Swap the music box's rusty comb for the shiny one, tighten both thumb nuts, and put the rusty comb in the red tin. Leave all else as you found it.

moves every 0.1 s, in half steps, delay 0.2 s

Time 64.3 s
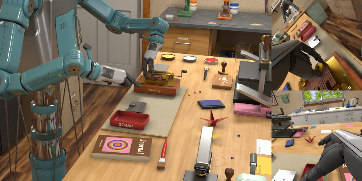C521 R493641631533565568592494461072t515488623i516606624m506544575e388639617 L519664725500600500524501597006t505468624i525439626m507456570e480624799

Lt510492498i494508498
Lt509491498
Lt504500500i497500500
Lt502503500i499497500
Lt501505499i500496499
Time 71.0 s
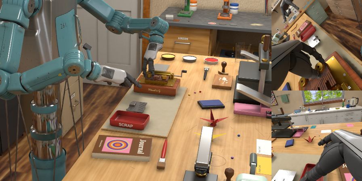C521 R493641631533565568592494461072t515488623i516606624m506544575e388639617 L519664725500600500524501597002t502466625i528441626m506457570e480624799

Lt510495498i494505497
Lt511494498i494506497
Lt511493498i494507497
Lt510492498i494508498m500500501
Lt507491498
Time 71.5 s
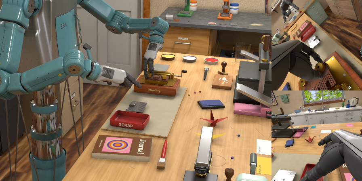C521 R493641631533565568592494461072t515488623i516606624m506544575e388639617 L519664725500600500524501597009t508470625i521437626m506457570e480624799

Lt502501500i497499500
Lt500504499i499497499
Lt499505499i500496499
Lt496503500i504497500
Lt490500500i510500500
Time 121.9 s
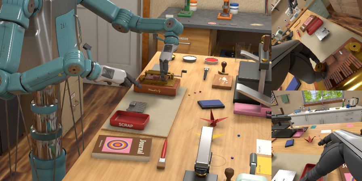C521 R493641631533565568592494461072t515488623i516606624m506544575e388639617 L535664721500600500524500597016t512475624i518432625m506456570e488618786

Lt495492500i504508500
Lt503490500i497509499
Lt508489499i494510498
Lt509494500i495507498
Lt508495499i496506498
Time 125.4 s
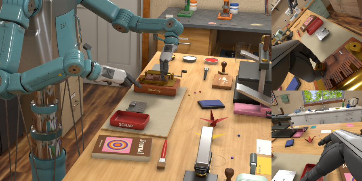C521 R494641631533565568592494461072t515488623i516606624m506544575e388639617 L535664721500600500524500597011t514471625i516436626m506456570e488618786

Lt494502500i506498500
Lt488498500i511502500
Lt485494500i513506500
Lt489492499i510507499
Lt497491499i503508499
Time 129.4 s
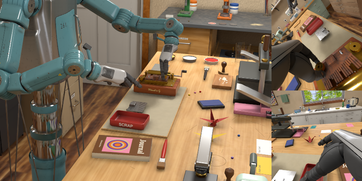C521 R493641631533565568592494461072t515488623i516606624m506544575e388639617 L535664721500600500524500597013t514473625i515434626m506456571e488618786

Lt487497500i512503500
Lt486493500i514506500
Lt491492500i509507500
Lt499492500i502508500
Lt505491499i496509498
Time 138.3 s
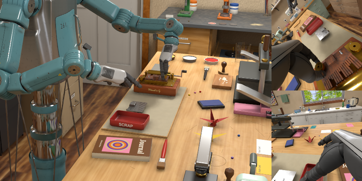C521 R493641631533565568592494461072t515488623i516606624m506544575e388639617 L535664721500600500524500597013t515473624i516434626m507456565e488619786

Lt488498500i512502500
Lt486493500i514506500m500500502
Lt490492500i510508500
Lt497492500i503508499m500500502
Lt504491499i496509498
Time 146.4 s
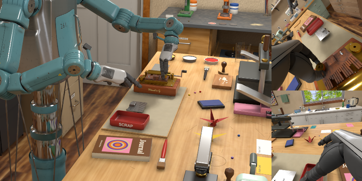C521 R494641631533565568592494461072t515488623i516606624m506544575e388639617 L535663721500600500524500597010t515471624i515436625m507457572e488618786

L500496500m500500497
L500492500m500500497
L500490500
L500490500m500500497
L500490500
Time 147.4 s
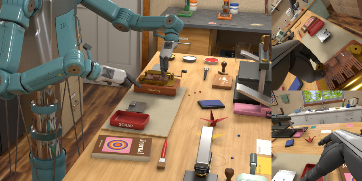C521 R493641631533565568592494461072t515488623i516606624m506544575e388639617 L535660721500600500524500597010t515471624i516436625m507457564e489618786

L539504496
L542518497
L528530497
L509536499
L500532500
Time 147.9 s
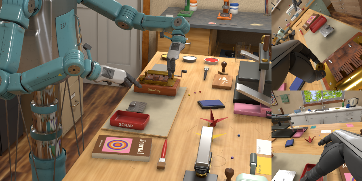C521 R494641631533565568592494461072t515488623i516606624m506544575e388639617 L544663720499600500524500597010t515471624i516436625m507456562e492613778

L500524500t501491498i500508498
Lt500497499i500503499
Lt500501500i500499500
L500500500t500501500i501499500
Lt500502500i501498500
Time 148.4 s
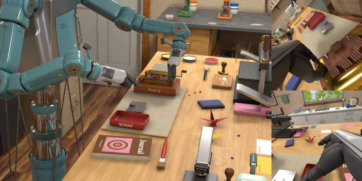C521 R494641631533565568592494461072t515488623i516606624m506544575e388639617 L544669720500600500524500597012t515472624i515435625m507456562e492614776

Lt500502500i500498500
Lt500505500i500496500m500500502
Lt500504500m500501506
Li500497500
Lm499500506
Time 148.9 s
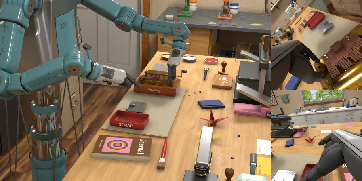C521 R493641631533565568592494461072t515488623i516606624m506544575e388639617 L544669720500600500524500597018t515477624i516430625m507456565e492614776

Li499499500m499500506
hold
hold
R501502509496496498500t500505501i500495501 L500484500m500500502
R505502521491492494500t500511501i500489501 L500468500
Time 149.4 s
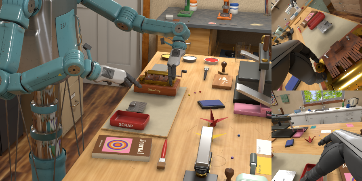C521 R493641631533565568592494461072t515488623i516606624m506544575e388639617 L544669720500600500524500597020t515478624i515429625m506457573e492614776

R510502535485486493500t500511501i500488501 L500458500
R513504545481482491500t500513500i500487500 L500452503
R516506553477480489500t500512500i500487500 L498446511493496498500
R517504557475478489500t500512500i500487500 L493446525484488495500
R516504560473476487500t500513500i500487500 L489458535477484492500
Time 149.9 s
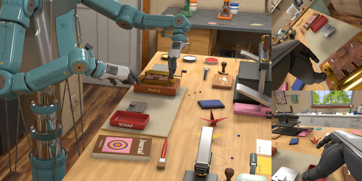C521 R496643641529573562595483475045t515505624i516587625m506544575e392639617 L544657721501600498523502597020t515478624i515428625m506457574e492613781

R516506560475476486500t500511500i500489500 L488468541473480490500
R515506558476476488500t500510500i500495500 L487474539473480490500
R515506558475476489500t500498500i500499500 L488476541473480490500
R517506557475478489500t501510498i501487497m500500498 L488476541471480491500e448522568
R517506557476478488500t500501500i499499500m500500499 L488476541471478491500
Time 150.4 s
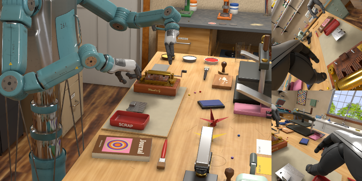C521 R501645656525583549595470502024t515519624i516573625m506544575e400640618 L541648730512596476506523597020t515478624i515428625m506457574e481621801

R515506558476476488500t500507499i500495499 L488476541473478490500
R515506558473476487500t499499501i499505502m500500501 L487476539473480490500
R514506557473478487500i500503501 L487476539473480490500
R515506558475478489500 L487476539473480490500
R515506558476476488500t500499500i500501500 L487478539472480488500
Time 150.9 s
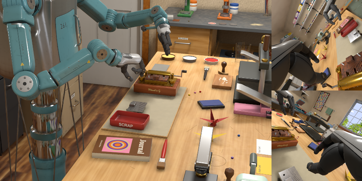C521 R505647671526591533588463530019t515523624i515570626m506544574e411641621 L539641741527586456491548587020t515478624i515428625m506457574e466626816

R515506558476476488500 L487478539473480490500
R514508557475478489500 L489480535476482490500
R514506559475478489500 L490482530479484491500
R514506559476476488500 L493488520484488495500
R515506558476476488500 L495492514490492497500
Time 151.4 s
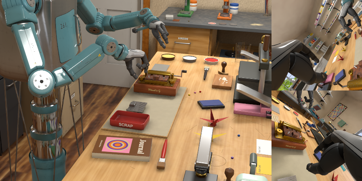C521 R510649686531594517575465557021t515522624i516571626m506544574e423640627 L536634750543570444482568571020t515478624i515428625m506457574e449632821

R515508558476478488500e539494533 L498496507494496499500
R515508558475476489500e539492536
R512508558475476489500e541488532
R512508558476478488500
R514508557476478488500
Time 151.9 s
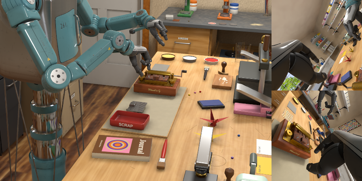C521 R514651701539592502556475579021t515522624i516571626m506544574e434637635 L535633752546567442480572567020t515478624i515428625m506457574e446633820

R515508558473476487500
R514508559475476489500
R514508557476478488500
R512508551479478488500
R510506545480480490500
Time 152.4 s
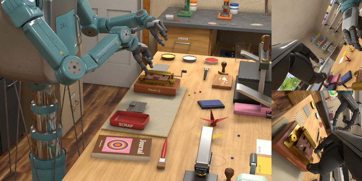C521 R519653717549586490536490593021t515522624i516571626m506544574e445633645 L535633752546567442480572567020t515478624i515428625m506457574e446633820

R506504532485486493500
R504502522490492497500
R503502510496496498500
hold
hold
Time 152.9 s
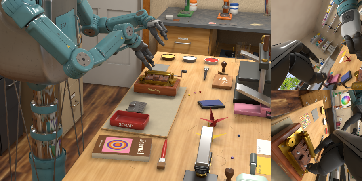C521 R521654724556582486524500597021t515522624i516571626m506544574e450629650 L535633752546567442480572567020t515478624i515428625m506457574e446633820

hold
R510514497
R520528497
R523534498
R520536497
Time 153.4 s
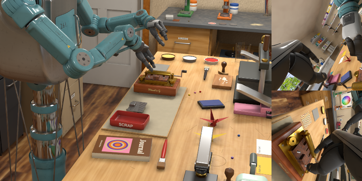C521 R523657724556582486524500597021t515522624i516571626m506544574e450629651 L535633752546567442480572567020t515478624i515428625m506457574e446633820

R513532498
R504526499
R500516500
hold
hold
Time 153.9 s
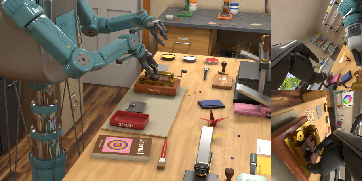C521 R526664723556582486524500597021t515522624i516571626m506544574e449630652 L535633752546567442480572567020t515478624i515428625m506457574e446633820

Rt500503500i499497500
Rt500505500i499495500
Rt500505500i500494500
Rt500505500i500494500
Rt500504500i501494500
Rt500504500i501494500
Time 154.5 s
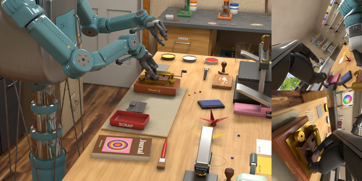C521 R526664723556582486524500597012t515527624i515566626m506544574e449630652 L535633752546567442480572567020t515478624i515428625m506457574e446633820

Rt500504500i500499499
Rt500503499i500495498
Rt500509497i501489497m500500498
Rt501514495i502484495m500500497
Rt502515496i503484495m500500497
Ri503484495m500500497
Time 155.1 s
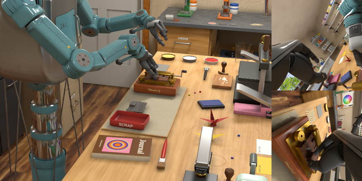C521 R526664723556582486524500597008t515530624i515562625m506544572e449630652 L535633752546567442480572567020t515478624i515428625m506457574e446633820

Rm500500497
Rm500500497
Rt501515495m500500497
R500498500
R500488500m500500497 L497506492499498506500
R500474500 L493512483498498511500
R500464500m500500497 L488520469497498520500
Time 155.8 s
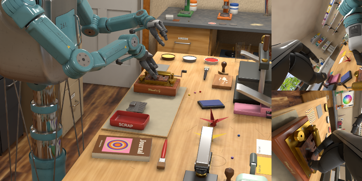C521 R526664723555582486524500597007t516530624i516562626m507544567e450630652 L535633751545568442479571567020t515478624i515428625m506457574e446633820

R498464494 L483526460497496527500
R494468472 L483530456498496531500
R490478445m500501499 L480532453498496534500
R484492420498502501500 L478534449496494535500
R482502404 L477534448496494535500
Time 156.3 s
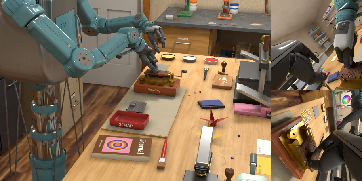C521 R525656718556582486524500597007t516530624i516562626m507544564e450628646 L530641741529576442459565564020t515478624i515428625m506457574e448632821

R480504398 L477532448496492535500
R479504397498500501500 L478532447496492535500
R479504397 L477532445495490534500
R479506397497502500500 L476532443495490534500
R479506397 L475528442495488534500
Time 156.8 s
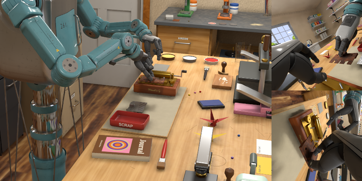C521 R519657691555582485525501597008t516530624i516562626m507545563e440628624 L523650727508580440436550558020t515478624i515428625m506457574e450636814

R479504397498500501500 L474528440495488534500
R481504395498500501500 L472528438495486534500
R479506397 L474526437495484534500
R479506397498502501500 L473526436494484532500
R480504398 L472524434492482530500
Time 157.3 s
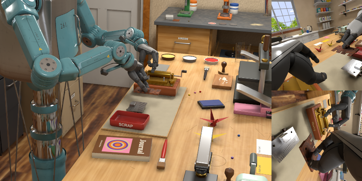C521 R513658662555582483526503597008t516530624i516562626m507545563e425621605 L515658710491576436417529547020t515478624i515428625m506457574e447644799

R480504398498500501500 L472522434491482529500
R480504398497500500500 L472520434493480528500e472520434
R482504404497502500500 L472518438493482525500e483512453
R483502416 L478514447494484522500e494504468
R488502437 L485510462495488516500e497502480
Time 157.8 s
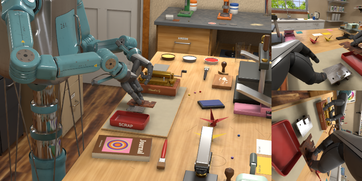C521 R507660635555582481526505596008t516530624i516562626m507545563e412611593 L507663692483568429405508531020t515478624i515428625m506457574e441650782

R492502459498500501500 L490508475497492510500e498502487
R496502481 L493504488498496504500e498502494
hold
L500500500
Rt503515496
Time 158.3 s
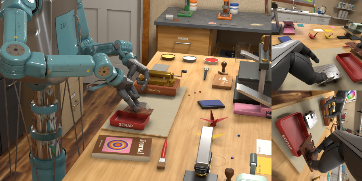C521 R505660625554582480527505596008t516530624i516562626m507545563e408608590 L505665686482564426403501524020t515478624i515428625m506457574e440650779

hold
hold
L496510488e506498501
L492520476e513496501
L490530463501498502500e518496494
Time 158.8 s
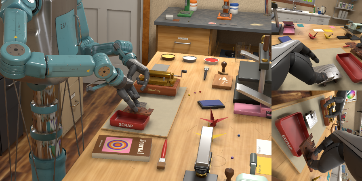C521 R505660625554582480527506596008t517530624i516562626m507545563e408608590 L504666685482564426403501524020t515478624i515428625m506457574e441650779

L488534457e520496490
Rt500515496 L490534463e517496490
L494530475e509498491
L496528488498500501500
L499522496
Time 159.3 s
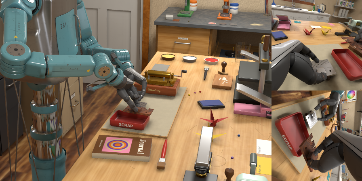C521 R505660625554582480527506596008t516530624i516562626m507545563e408607590 L502674676482565426403500523020t515478624i515428625m506457574e445649777

L500514500
hold
hold
Lt500497500i500503500
Lt500495500i500505500
Li500505500
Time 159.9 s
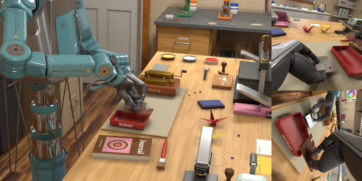C521 R505660625554582480527506596008t516530624i516562626m507545563e408607590 L502677675482564426403499524019t515477624i515429625m506457574e445649776

Lt500496500i500506500
Lt500496500i500506500
Lt500496500i500506500
Lt500496500i500502500
Lt500498500i501505499
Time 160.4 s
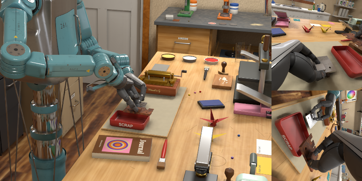C521 R505660625554582480527506596008t516530624i516562626m507545563e408607590 L502677675482564426403499523009t515471624i515436626m506457574e445649776

Lt501493498i502510497m500500498
Lt501487496i502516495m500500497
Lt501490497i502512496m500500497
Lt501494498i501507498m500500497
Lm500500497
Lm500500497
Lt500493498m500500497
L500496500
L500482500i500506498m500500497
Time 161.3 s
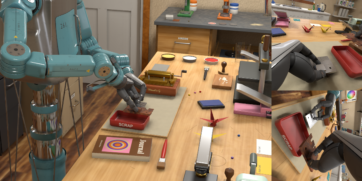C521 R505660625554582480527506596008t516530624i516562626m507545563e408607590 L502677675482564426403499523008t515471624i516438625m506456568e445649776

L501468502500498500500
L511462509500488500500i501506498m500500497e494502499
L521466519500478500500t501493499i501508498m500499498e490502500
L529472526499470498500t501491498i501509497e485504496
L533480528499466498500t502489498i502511497m500499499e481504491
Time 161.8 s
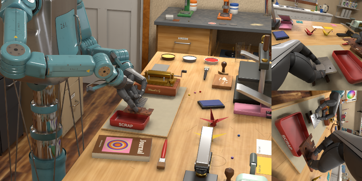C521 R505660625554582480527505596008t516530624i516562626m507545563e408608590 L504670677488564424401499515008t515471624i515438625m506456564e444650776

L534484530500464500500t502488497i502512496e482504486
L533482528500464500500t502486496i502514496e485502483
L534484530502464499500t501485496i502515495e490502483
L534482530502464499500e494500482
L530482530500464500500e497500485
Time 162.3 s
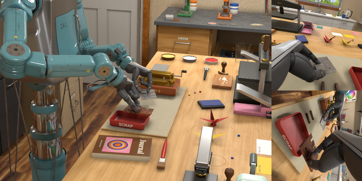C521 R505660625554582480527506596008t516530624i516562626m507545563e408608590 L515666685513564425402500482008t515470624i515438626m506455563e439650773

L525482531500464500500e499500486
L522484533500464500500e502500489
L519482536502464499500e505498489
L514482537502464499500e506498491
L512484536500464500500e510498493
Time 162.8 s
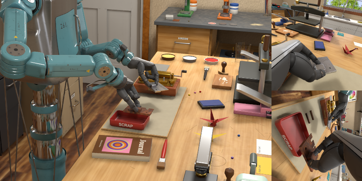C521 R505660625554582480527506596008t516530624i516562626m507545563e408607590 L523661694537565433413500451008t515470624i515438626m506455563e440650770

L510484537500464500500e512498493
L507482540500464500500e515496494
L502482540500464500500e516496495
L499484543502464499500e516496495
L497484544502464499500e518496497
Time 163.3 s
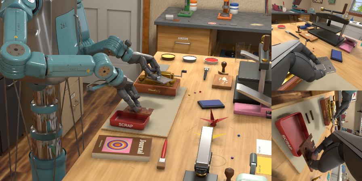C521 R505660625554582480527506596008t516530624i516562626m507545563e408607590 L526657705557564449434499425008t515470624i515438626m506455563e443649768

L497484544500464500500e518494494
L497484544500466500500e511496487
L497486544500466500500e503498480
L497500540500468500500e497498482
L499516533502472499500
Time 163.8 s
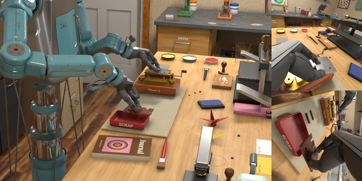C521 R505660625554582480527505596008t516530624i516562626m507545563e408608590 L526653718571564471462500407008t515470624i515438626m506455563e446649766

L500526520503482500500
L500528510501492502500
L498516504
L498504501
hold
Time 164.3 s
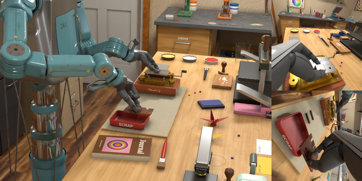C521 R505660625554582480527506596008t516530624i516562626m507545563e408607590 L526658723574565482476500403008t515470624i515438626m506455563e444649764

hold
L500500500502500499500
L499504498502498496500
L499506498502498496500
L499508498502498496500
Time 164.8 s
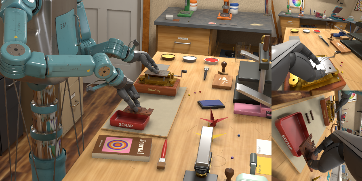C521 R505660625554582480527506596008t516530624i516562626m507545563e408607590 L526659723575564483477501403008t515470624i515438626m506455563e444649764

L497510500
L497510500
L500510500t503486495
L500510500
L498512501
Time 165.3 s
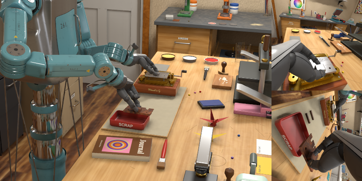C521 R505660625554582480527506596008t516530624i516562626m507545563e408607590 L526661723576562484477503403008t515469624i515438626m506455563e444649764

L498512501
L500510500
L500510500
L500508500
hold
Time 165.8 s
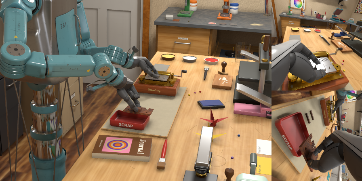C521 R505660625554582480527506596008t516530624i516562626m507545563e408607590 L526664723576563484477503403008t516469624i515438626m506455563e443649764

hold
L500502500t501488497i502513496
Lt500495499i501506499
Lt500501500i500499500
L500500500i500499500
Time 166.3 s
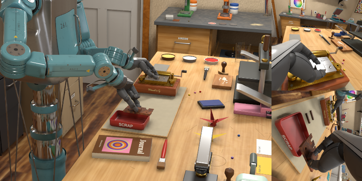C521 R505660625554582480527506596008t516530624i516562626m507545563e408607590 L526665723576562484477503403008t516470624i515438626m506455563e443649764

Lt501501500i500498500
Lt501502500i500498500
Lt500504500i500495500m500500501
Lt500506500i500494500m500499503
Lt499504500m500500505
Lt499501500m500500506
